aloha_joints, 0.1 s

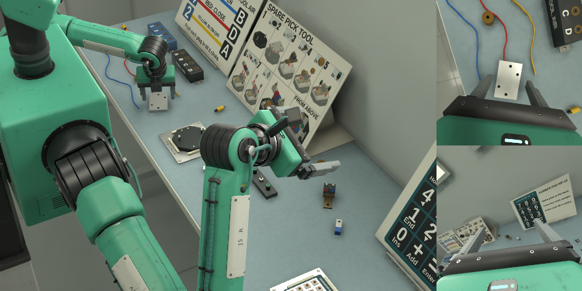R joints 11 65 45 138 80 -87 -135, 435 -425 1359, 90 18 -40, 4 -94 -34, 110. L joints 30 68 -50 120 -132 93 112, 460 425 913, 12 30 -95, 91 -40 -1, 76. Torso joints 726. Base. Camera -122 -1189 2125, 33 69 -64, 89 -45 -2
[0.532, 1.190, -0.875, 2.103, -2.309, 1.616, 1.963, 0.69, 0.195, 1.133, 0.779, 2.402, 1.401, -1.523, -2.359, 1.00, 0.726, 0.000, 0.000, 0.000]

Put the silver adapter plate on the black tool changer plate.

[0.514, 1.184, -0.883, 2.085, -2.329, 1.592, 1.968, 0.69, 0.195, 1.133, 0.779, 2.402, 1.400, -1.523, -2.360, 1.00, 0.726, 0.000, 0.000, 0.000]
